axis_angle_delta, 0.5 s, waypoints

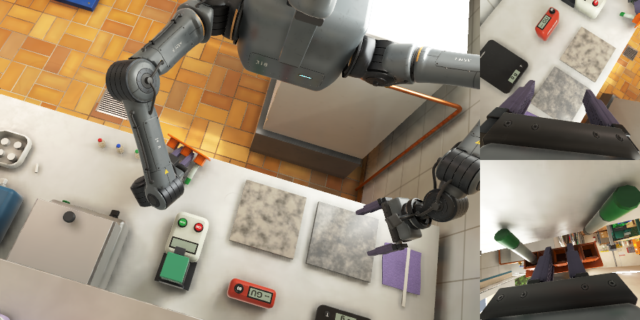R 359 -220 919, -84 23 -50, -26 -97 -1, 28. L 492 310 1116, 23 -40 -89, -91 -40 -6, 94. Base. Camera 799 -55 2036, -39 0 -92, -27 96 12

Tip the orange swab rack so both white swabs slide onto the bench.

right position: -1.6 0.4 0.5; rotation: 0.28 0.93 0.23 2.3; gripper: 0.0
left position: 0.0 0.0 0.0
base: 0.0 0.0 0.0
